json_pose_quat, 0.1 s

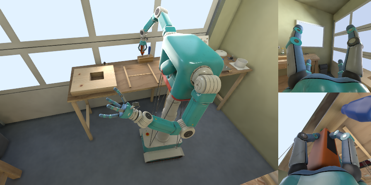R 154 -740 159, 3 -2 -100, -6 100 -2, 35, tips 0 -24 122, 25 0 121, 0 25 121, -23 0 122. L 514 280 420, 83 -24 51, -55 -52 65, 126, tips 0 73 123, 73 0 123, 0 -73 123, -73 0 123. Base. Camera 449 718 910, -13 -70 -70, -99 16 3
{"right": {"position": [0.154, -0.740, 0.159], "rotation": [0.014, -0.029, 0.999, -0.012], "gripper": 0.035, "thumb": [0.000, -0.024, 0.122], "index": [0.025, 0.000, 0.121], "middle": [0.000, 0.025, 0.121], "ring": [-0.023, 0.000, 0.122]}, "left": {"position": [0.514, 0.280, 0.420], "rotation": [0.467, 0.473, 0.140, 0.734], "gripper": 0.126, "thumb": [0.000, 0.073, 0.123], "index": [0.073, 0.000, 0.123], "middle": [0.000, -0.073, 0.123], "ring": [-0.073, 0.000, 0.123]}, "base": [0.000, 0.000, 0.000]}

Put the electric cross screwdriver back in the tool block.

{"right": {"position": [0.160, -0.742, 0.160], "rotation": [0.017, -0.029, 0.999, -0.014], "gripper": 0.020, "thumb": [0.000, 0.006, 0.103], "index": [-0.017, 0.000, 0.088], "middle": [0.001, -0.017, 0.089], "ring": [0.017, 0.000, 0.090]}, "left": {"position": [0.515, 0.280, 0.420]}}
